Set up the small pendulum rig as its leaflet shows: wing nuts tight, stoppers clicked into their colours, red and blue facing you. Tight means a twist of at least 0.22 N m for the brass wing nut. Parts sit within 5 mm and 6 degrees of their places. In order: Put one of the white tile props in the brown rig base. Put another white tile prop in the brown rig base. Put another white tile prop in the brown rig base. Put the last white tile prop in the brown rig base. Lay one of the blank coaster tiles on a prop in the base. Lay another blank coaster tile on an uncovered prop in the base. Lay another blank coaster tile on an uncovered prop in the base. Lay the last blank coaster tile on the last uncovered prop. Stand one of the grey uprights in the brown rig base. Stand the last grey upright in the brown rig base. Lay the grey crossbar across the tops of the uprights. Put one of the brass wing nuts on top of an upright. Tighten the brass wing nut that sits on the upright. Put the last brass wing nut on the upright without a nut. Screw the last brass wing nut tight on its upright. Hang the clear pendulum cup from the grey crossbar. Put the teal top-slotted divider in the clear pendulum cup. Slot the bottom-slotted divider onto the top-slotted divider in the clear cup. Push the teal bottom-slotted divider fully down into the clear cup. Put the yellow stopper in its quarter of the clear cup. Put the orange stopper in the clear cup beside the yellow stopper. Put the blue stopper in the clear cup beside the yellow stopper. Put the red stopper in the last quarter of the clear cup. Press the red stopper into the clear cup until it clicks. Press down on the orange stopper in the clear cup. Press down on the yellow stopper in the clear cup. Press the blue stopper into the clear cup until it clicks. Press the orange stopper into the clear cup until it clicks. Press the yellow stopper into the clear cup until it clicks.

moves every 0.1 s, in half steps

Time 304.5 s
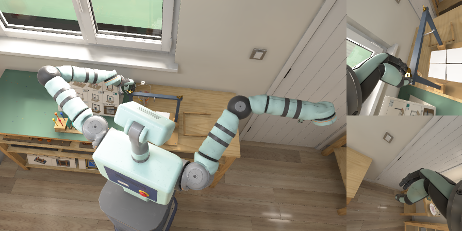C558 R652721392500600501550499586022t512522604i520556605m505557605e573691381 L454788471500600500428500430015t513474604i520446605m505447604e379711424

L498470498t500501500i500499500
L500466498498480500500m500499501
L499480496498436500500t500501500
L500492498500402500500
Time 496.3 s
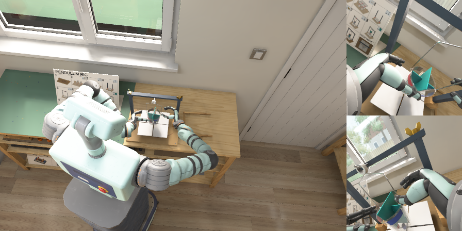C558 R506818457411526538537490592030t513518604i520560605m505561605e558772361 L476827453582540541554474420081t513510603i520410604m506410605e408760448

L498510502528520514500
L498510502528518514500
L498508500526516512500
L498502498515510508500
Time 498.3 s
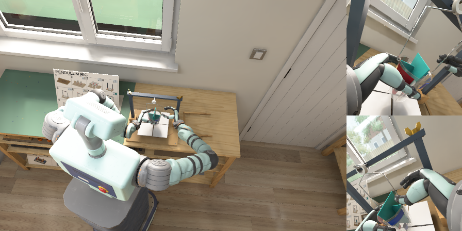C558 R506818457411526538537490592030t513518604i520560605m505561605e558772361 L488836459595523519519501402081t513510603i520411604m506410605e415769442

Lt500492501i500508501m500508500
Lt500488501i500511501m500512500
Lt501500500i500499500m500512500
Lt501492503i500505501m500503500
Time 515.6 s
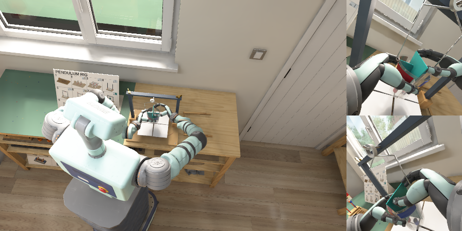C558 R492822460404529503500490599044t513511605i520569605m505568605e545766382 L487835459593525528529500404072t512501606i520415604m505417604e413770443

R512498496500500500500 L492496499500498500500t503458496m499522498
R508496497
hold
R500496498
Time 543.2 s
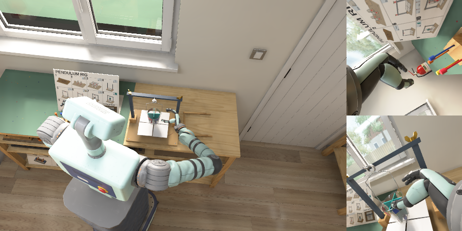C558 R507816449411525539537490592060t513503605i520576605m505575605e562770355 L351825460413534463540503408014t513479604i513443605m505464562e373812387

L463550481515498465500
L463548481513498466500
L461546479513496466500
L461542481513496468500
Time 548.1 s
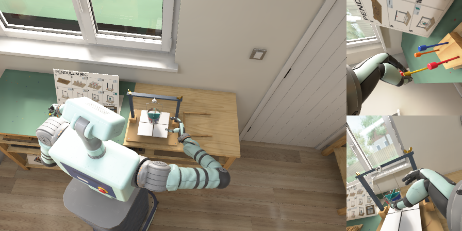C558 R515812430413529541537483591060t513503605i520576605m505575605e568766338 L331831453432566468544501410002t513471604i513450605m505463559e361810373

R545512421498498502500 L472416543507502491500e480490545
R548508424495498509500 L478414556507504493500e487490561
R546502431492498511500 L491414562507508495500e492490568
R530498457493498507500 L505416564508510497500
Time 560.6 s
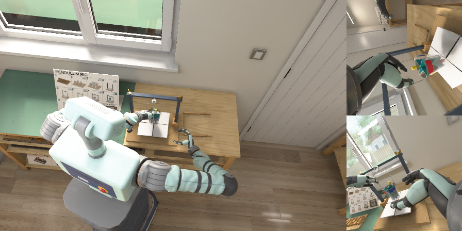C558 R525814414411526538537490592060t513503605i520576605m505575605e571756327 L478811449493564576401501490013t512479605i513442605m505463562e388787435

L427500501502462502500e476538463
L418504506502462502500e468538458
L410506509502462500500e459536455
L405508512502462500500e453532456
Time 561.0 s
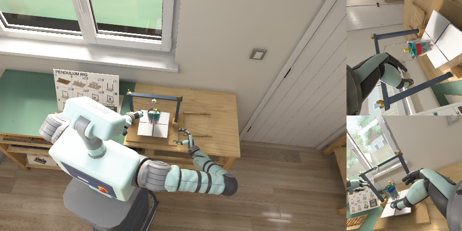C558 R525814414411526538537490592060t513503605i520576605m505575605e571756327 L461812450472564572407501463013t512479605i513442605m505463562e380795427

L401510513500462502500e449526457
L397512515500462502500e445520457
L397514517502462502500e443514458
L397516517502464502500e444508460
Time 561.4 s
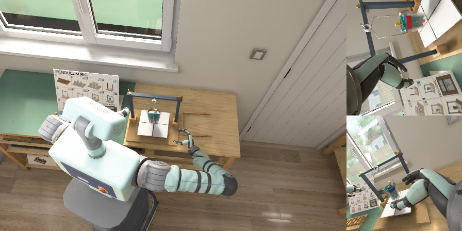C558 R525814414411526538537490592060t513503605i520576605m505575605e571756327 L438815453453564561421501439013t512479605i513442605m505463562e368799418

L397514517502466502500e442502462
L395516517502466502500e442498464
L398516519500466500500e444492466
L398516519500466500500e446490465
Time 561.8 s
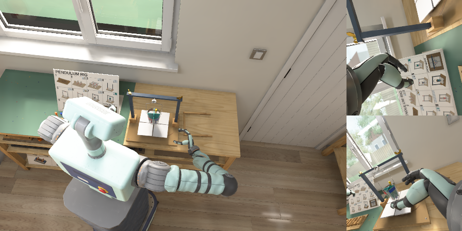C558 R525814414411526538537490592060t513503605i520576605m505575605e571756327 L416819457440564548439501421013t512479605i513442605m505463562e355798410

L398518519502466502500e449486467
L398520519502466502500e453486468
L398518519500466500500e457484470
L398520519500466500500e462484473
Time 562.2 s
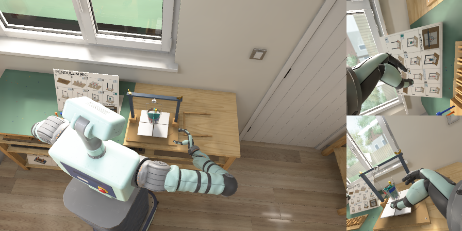C558 R525814414411526538537490592060t513503605i520576605m505575605e571756327 L393823460429563531461502408013t512479605i513442605m505463562e344794403

L398520519500466502500e466484475
L399520517500464502500e472488478
L399520517502464502500
L403522516502464500500
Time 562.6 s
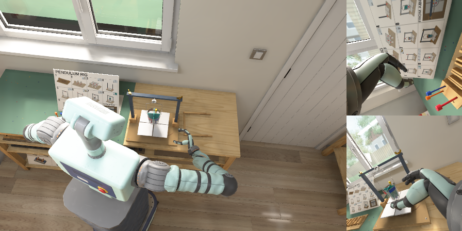C558 R525814414411526539537490592060t513503605i520576605m505575605e571756327 L371828464423563512486502401013t512479605i513442605m505463562e338791398

L409522515500462500500
L417522512500462500500e501504492
L425522509502462500500e506506497
L434520506502462502500e512512498
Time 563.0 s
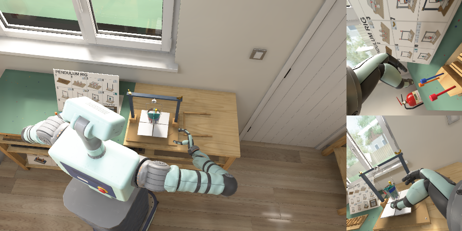C558 R525814414411526539537490592060t513503605i520576605m505575605e571756327 L353833466423563490515502401013t512479605i513442605m505463562e337792396

L442520502500464502500
L450520501500464500500
L459518498500466500500
L477512497502478500500
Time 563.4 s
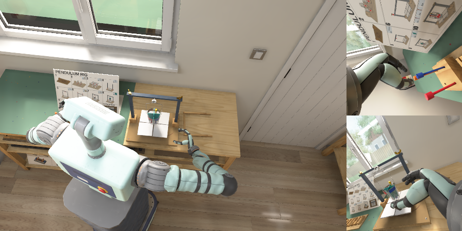C558 R525814414411526539537490592060t513503605i520576605m505575605e571756327 L342838465428562469541502409013t512479605i513442605m505463562e342796397

hold
hold
hold
hold
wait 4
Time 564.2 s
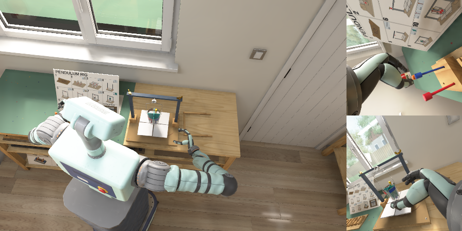C558 R525814414411526538537490592060t513503605i520576605m505575605e571756327 L341839465429563467544503410013t512479605i513442605m505463562e343797397

L486510498496500501500
L471524494494500501500
L466526491
L470520488
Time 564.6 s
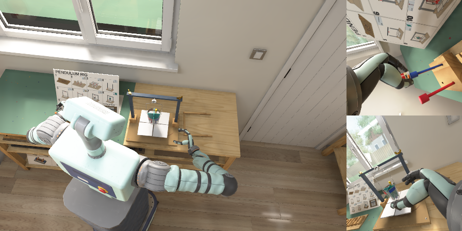C558 R525814414411526538537490592060t513503605i520576605m505575605e571756327 L336843464429561466544501410013t512479605i513442605m505463562e341795397

L482510490
hold
hold
Lt501496500i500502500
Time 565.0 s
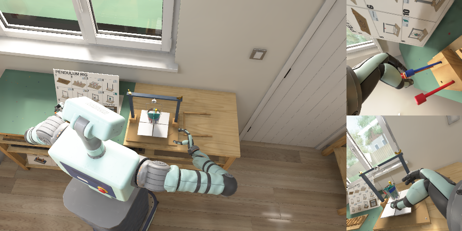C558 R525814414411526539537490592060t513503605i520576605m505575605e571756327 L334845463429562466544501410013t512479605i513442605m505463562e340794396

Lt501494500i500504500
Li500504500
Lt500495500i500505500
Lt500496500i500505500
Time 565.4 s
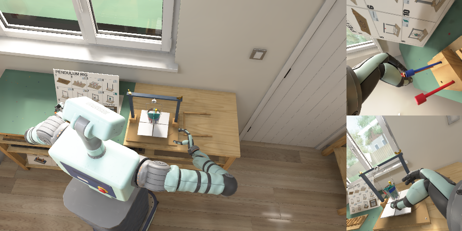C558 R525814414411526538537490592060t513503605i520576605m505575605e571756327 L334845463429562466544501410005t513473605i513447605m505463562e340794396

Lt500496500i500505500
Lt500499500i500501500
Lt500498499i500503499m500500499
Lm500500498
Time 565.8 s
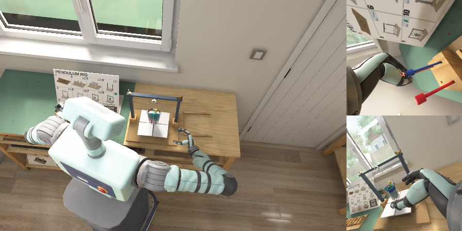C558 R525814414411526539537490592060t513503605i520576605m505575605e571756327 L334845463429562466544501410003t513472605i513449606m505463562e340794396

Lt500495499i501504499
Lm500500498
hold
Lt500496499
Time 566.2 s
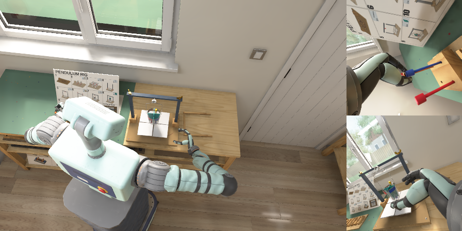C558 R525814414411526538537490592060t513503605i520576605m505575605e571756327 L334845463429562466544501410002t513471605i513449606m506463560e340794396

L500494498
L500476500
L498454500e488490498
L496440499500504502500
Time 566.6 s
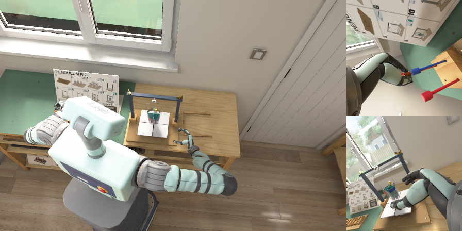C558 R525814414411526538537490592060t513503605i520576605m505575605e571756327 L334840464429562466544501410002t513471605i513449606m506463559e339793395

L496434499499508506500
L490426499498518512500
L488420502499526518500
L497426505499530520500e458450500
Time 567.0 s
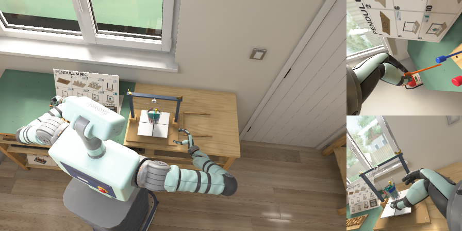C558 R525814414411526538537490592060t513503605i520576605m505575605e571756327 L332824464420555476531503405002t513471605i513449606m506463559e332787393

L507436507497532521500e463448507
L520446511497532521500e471456512
L534454511497532519500e480462517
L548462511496532517500
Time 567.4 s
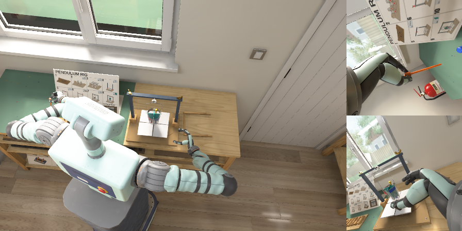C558 R525814414411526539537490592060t513503605i520576605m505575605e571756327 L336812467409542496506504400002t513471605i513449606m506463559e325777396

L560468509496534515500
L574474505496534515500
L583480502496534513500
L593486499496534511500e521510533
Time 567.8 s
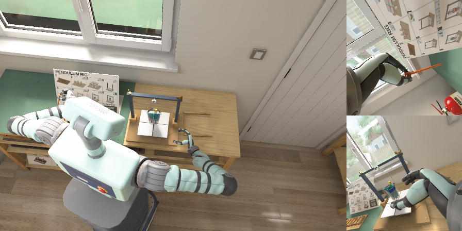C558 R525814414411526539537490592060t513503605i520576605m505575605e571756327 L352806470407532519480500402002t513471605i513449606m506463559e327776401

L600488495496534511500e528518536
L604490493495532509500e535528533
L603494489495530507500e543532532
L605494485497528507500e549534531
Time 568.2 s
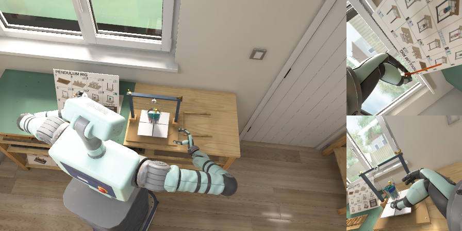C558 R525814414411526539537490592060t513503605i520576605m505575605e571756327 L375804469412526540457494410002t513471605i513449606m506463559e334782408

L604494481497526505500e553536529
L604496479496526503500e557536528
L604496477496526503500e560534526
L601496473496524503500e564534525
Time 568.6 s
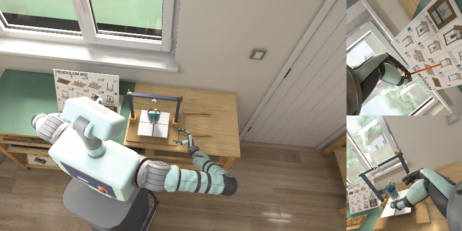C558 R525814414411526539537490592060t513503605i520576605m505575605e571756327 L399804465421524556440490420002t513471605i513449606m506463559e347790414

L601496471498524502500
L601496469498524502500t501496499i500504499
L601494469498524500500
L600494467498524500500e574516520
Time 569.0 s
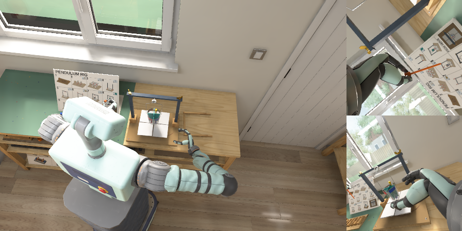C558 R525814414411526539537490592060t513503605i520576605m505575605e571756327 L421803460432524569428488432002t513471605i513449606m506463559e362797418

L600494465500524500500e574512520
L598494463500524500500e575510515
L597494461498524498500e575506513
L597492461498526498500e575502513
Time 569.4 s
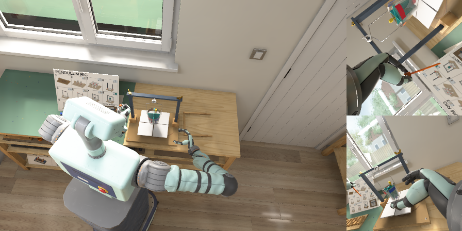C558 R525814414411526539537490592060t513503605i520576605m505575605e571756327 L444802452445524580417487446002t513471605i513449606m506463559e379799422

L595492462500526498500e573496514
L595494460502528498500e571490514
L595492458501530496500e569484514
L593494458501532496500e563478519
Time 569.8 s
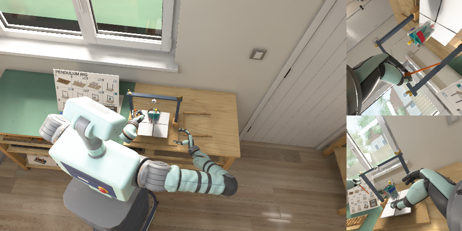C558 R526814414411526539537490592060t513503605i520576605m505575605e571756327 L466801444462523590407489464002t513471605i513449606m506463559e395797424

L589494461501534496500e558470524
L576496469503536493500e543462532
L559500477505538493500e526454541
L533504491507538493500e501446550
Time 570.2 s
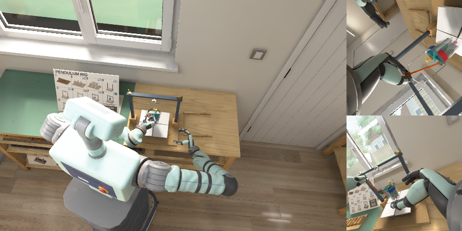C558 R526814414411526539537490592060t513503605i520576605m505575605e571756327 L484801437487520597401492489002t513471605i513449606m506463559e404790431

L513506504507534491500e485444553
L501504506503522493500
L498500502
hold
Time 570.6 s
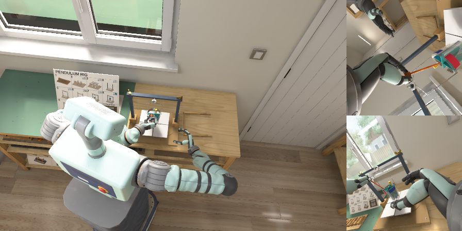C558 R525814414411526538537490592060t513503605i520576605m505575605e571756327 L487802438505517598400497505002t513471605i513449606m506463559e402782438

hold
hold
hold
hold
hold
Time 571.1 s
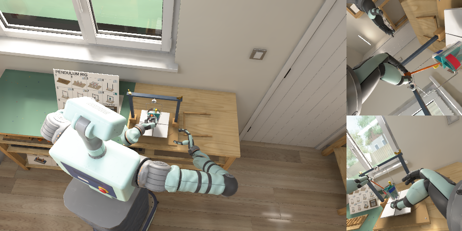C558 R525814414411526539537490592060t513503605i520576605m505575605e571756327 L487802438505517598400497505002t513471605i513449606m506463559e402782438

hold
L494502515506498497500
L492506531512498496500
L495504537506500499500
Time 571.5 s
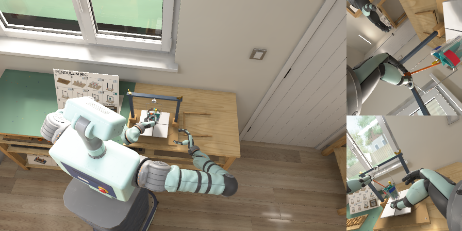C558 R525814414411526539537490592060t513503605i520576605m505575605e571756327 L486803443504513599400498504002t513471605i513449606m506463559e401781439

L498500539495502505500
L500502538485500506500
L501508536480498503500e494474517
L503512532478498501500e496476515
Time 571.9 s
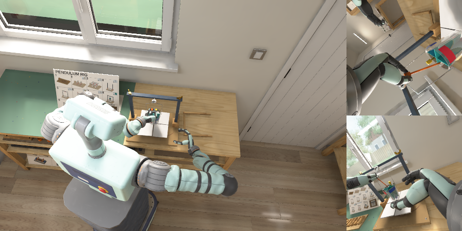C558 R525814414411526539537490592060t513503605i520576605m505575605e571756327 L487805451503524597400495505002t513471605i513449606m506463559e399776443

L501514532478498501500e494480513
L498518531478500499500e488478514
L496520529476504500500
L496522527476504500500
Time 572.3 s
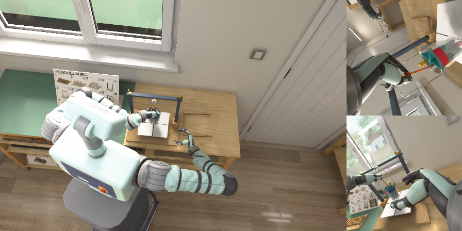C558 R526814414411526539537490592060t513503605i520576605m505575605e571756327 L487810458504541591400496506002t513471605i513449606m506463559e397771446

L496524525477500497500
L497524519477496497500
L494526513477496497500
L493522507481500495500
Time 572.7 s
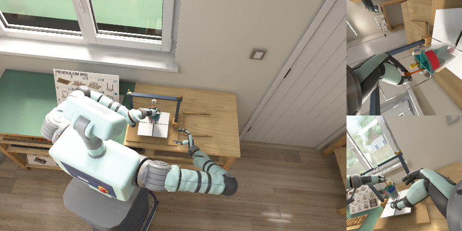C558 R526814414411526539537490592060t513503605i520576605m505575605e571756327 L487817461503555583400499505002t513471605i513449606m506463559e395770446

L490518503483504494500
hold
hold
L498498498
hold
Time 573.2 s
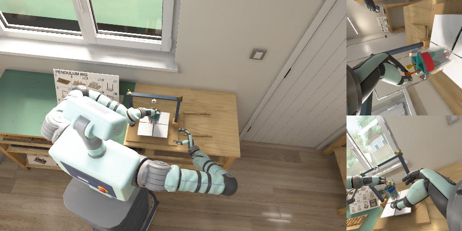C558 R525814414411526539537490592060t513503605i520576605m505575605e571756327 L486820462506560580400501506002t513471605i513449606m506463559e393769447

hold
hold
L496500501498500500500
L496502501
L498504500
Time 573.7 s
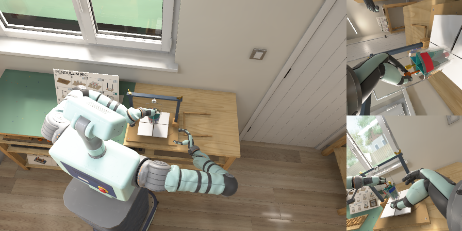C558 R525814414411526539537490592060t513503605i520576605m505575605e571756327 L486820462506561579400501506002t513471605i513449606m506463559e393769447

L498506498
L498506498
L498504498
hold
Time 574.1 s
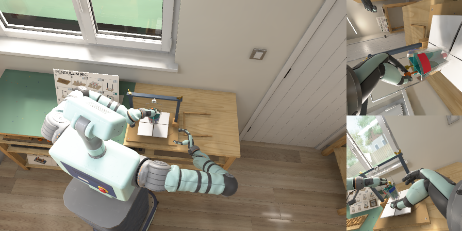C558 R525814414411526539537490592060t513503605i520576605m505575605e571756327 L486822462506561579400501506002t513471605i513449606m506463559e393770446

Lt499496499
L498498498
hold
hold
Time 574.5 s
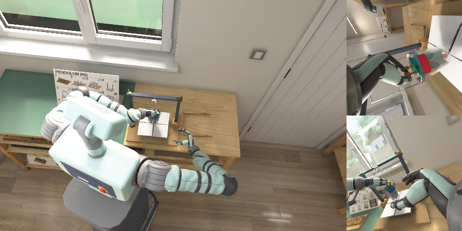C558 R525814414411526539537490592060t513503605i520576605m505575605e571756327 L486822462506561579400501506002t512471605i513449606m506463559e393770446

hold
hold
hold
L494502501
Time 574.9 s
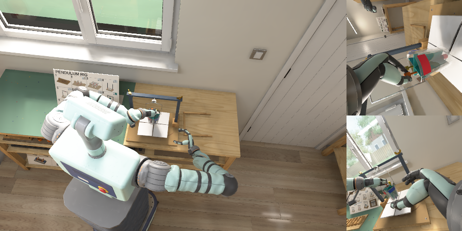C558 R525814414411526539537490592060t513503605i520576605m505575605e571756327 L486822462506561579400501506002t512471605i513449606m506463559e393770446

L494504503
L494502503
Lt501497499i501503499
Lt500499500i500501500
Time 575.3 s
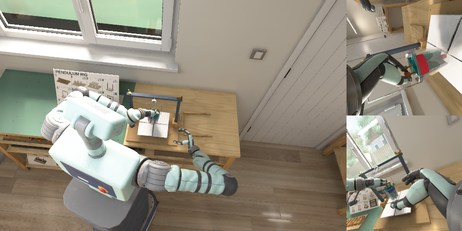C558 R525814414411526539537490592060t513503605i520576605m505575605e571756327 L486823462506561579400501506002t512471605i513449606m506463559e392771446

Lt500501500i500499500
Lt500501500i500499500
Lt500502500i500498500
Lt500503500i500497500
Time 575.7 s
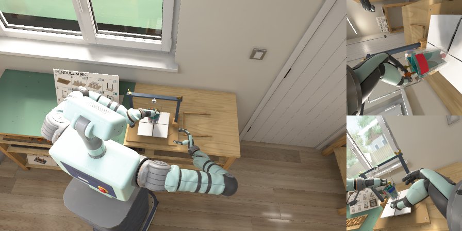C558 R525814414411526539537490592060t513503605i520576605m505575605e571756327 L486823462506561579400501506005t512473605i513447606m506463559e392771446

Lt500504500i500496500
Li499498500m500500501
Lm500500502
Li500501500
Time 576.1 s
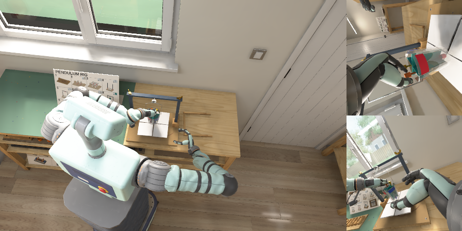C558 R525814414411526539537490592060t513503605i520576605m505575605e571756327 L486823462506561579400501506010t512476605i512444606m506463560e392771446

Lm500500502
hold
hold
hold
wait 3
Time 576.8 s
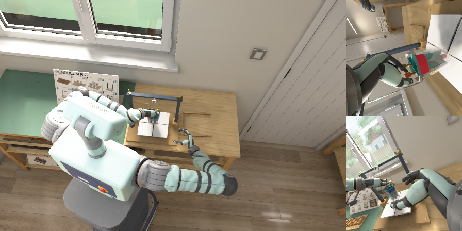C558 R525814414411526539537490592060t513503605i520576605m505575605e571756327 L486823462506561579400501506009t512476605i513445606m506463562e392771446

L494488485502502500500e501494504
L492480473504504499500
L494474471500504498500t501500500
L498470470495502497500t501501500i500499500
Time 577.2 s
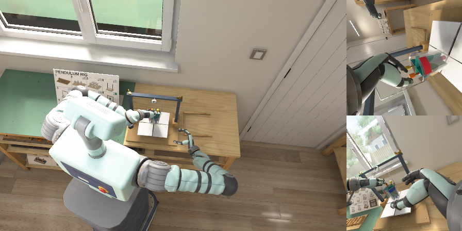C558 R525814414411526539537490592060t513503605i520576605m505575605e571756327 L485819457508560579400502509009t513476605i513445606m506463562e391770447

L496468462498494500500t501503500i500497500
L494468456500486502500
L487474464500476502500t500502500
L480478475500468500500e521542475
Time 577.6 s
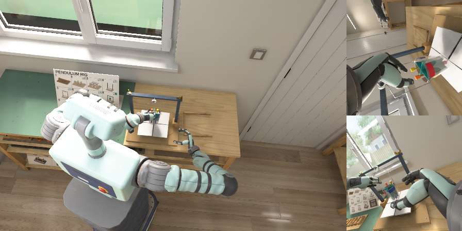C558 R525814414411526538537490592060t513503605i520576605m505575605e571756327 L483813449497561579400501495013t513479605i513443606m506463562e394774444

L469484484500462500500e512546470
L456490490500460500500
L443494496500462500500
L432498502500462500500
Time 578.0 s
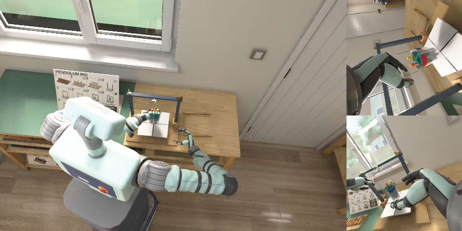C558 R526814414411526538537490592060t513503605i520576605m505575605e571756327 L472812448475562574405501468014t513479605i513442606m506463562e393785437

L420502508500460500500
L413506511500460500500e459544457
L407508514500462502500e452536461
L401510516502462502500e446532459
